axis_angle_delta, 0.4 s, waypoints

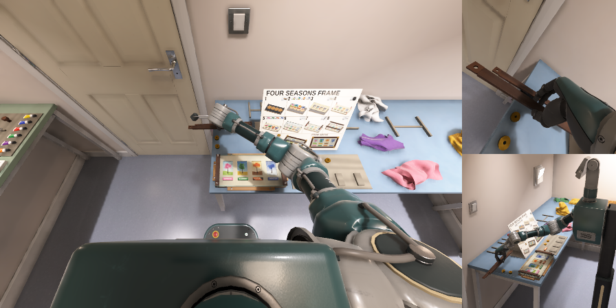R 618 59 858, 0 0 -100, 100 2 0, 14, tips 15 33 124, 24 62 125, 6 62 125, -10 43 56, -22 42 51. Base. Head 0 62. Camera 119 -1 1494, 47 0 -88, 0 -100 0

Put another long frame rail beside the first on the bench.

position: 1.8 -1.0 -5.3; rotation: 0.19 -0.96 -0.19 0.4; gripper: 0.0; thumb: 0.3 2.3 -0.9; index: -0.2 -1.3 -0.5; middle: -0.1 -1.2 -0.5; ring: 0.0 0.0 0.0; little: 0.0 0.0 0.0
